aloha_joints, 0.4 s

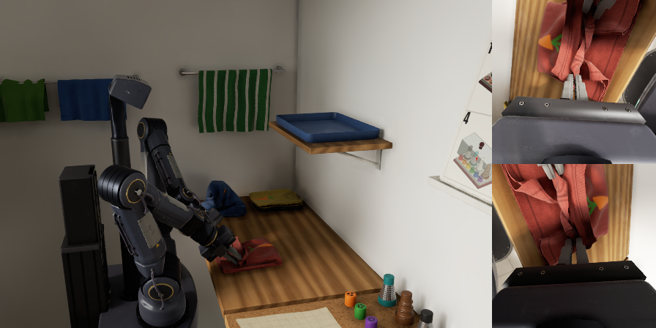R joints 4 -13 48 149 -63 26 5, 305 -88 35, 67 17 -72, 74 -10 67, 8. L joints -38 3 23 145 -74 41 35, 297 33 33, 66 -19 -72, -75 -23 -63, 3. Torso joints 358. Base. Camera 36 -1399 729, 22 94 -27, 97 -23 -1
[-0.672, 0.052, 0.408, 2.525, -1.290, 0.723, 0.615, 0.03, 0.069, -0.234, 0.845, 2.602, -1.103, 0.449, 0.087, 0.07, 0.358, 0.000, 0.000, 0.000]

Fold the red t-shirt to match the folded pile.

[-0.640, -0.022, 0.390, 2.471, -1.023, 0.691, 0.305, 0.20, -0.107, -0.266, 0.631, 2.535, -0.740, 0.513, -0.319, 0.20, 0.358, 0.000, 0.000, 0.000]
